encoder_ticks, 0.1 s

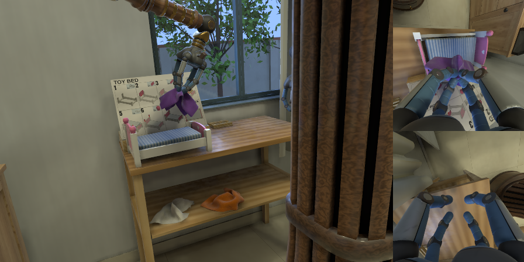R joints 71 78 -103 102 75 -81 -86, 623 -452 854, 0 0 -100, -49 87 0, 46, tips 0 -33 179, 33 0 179, 0 33 179, -33 0 179. L joints 26 101 -106 104 90 -99 30, 641 156 1028, 2 48 -88, -69 64 34, 7, tips 0 14 180, 14 0 180, 1 -13 180, -13 0 180. Torso joints 344. Base. Camera -445 514 1144, 90 -34 -26, -37 -92 -8
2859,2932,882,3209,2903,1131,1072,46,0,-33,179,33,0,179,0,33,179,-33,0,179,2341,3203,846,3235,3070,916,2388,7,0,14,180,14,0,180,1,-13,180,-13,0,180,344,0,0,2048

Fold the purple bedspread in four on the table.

2859,2933,883,3210,2904,1130,1072,46,0,-33,179,33,0,179,0,33,179,-34,0,179,2347,3221,807,3244,3060,901,2382,0,0,-9,166,-18,0,158,0,19,157,20,0,157,343,0,0,2048
